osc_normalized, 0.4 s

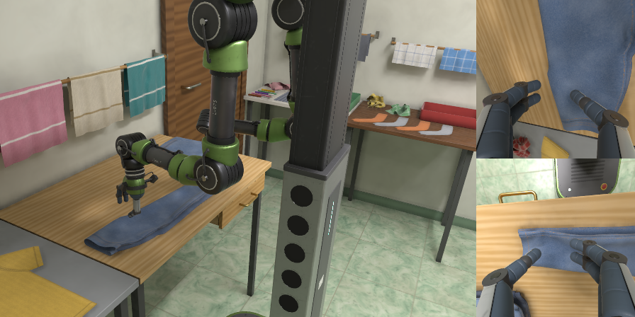R 352 -246 892, -1 -3 -100, -2 100 -3, 44, tips 0 -31 145, 12 30 147, -12 30 147. L 460 161 890, 44 -13 -89, -81 37 -45, 45, tips 0 31 145, 12 -31 146, -12 -31 147. Base. Camera -406 1088 1631, 41 -82 -41, -88 -46 5

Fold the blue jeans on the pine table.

[0.030, -0.051, -0.032, -0.005, -0.006, 0.002, 0.29, 0.000, 0.000, 0.000, 0.000, 0.000, 0.000, 0.000, 0.000, 0.000, 0.065, 0.120, -0.020, -0.087, 0.006, 0.408, 0.28, 0.000, 0.000, 0.000, 0.000, 0.000, 0.000, 0.000, 0.000, 0.000, 0.000, 0.000, 0.000]
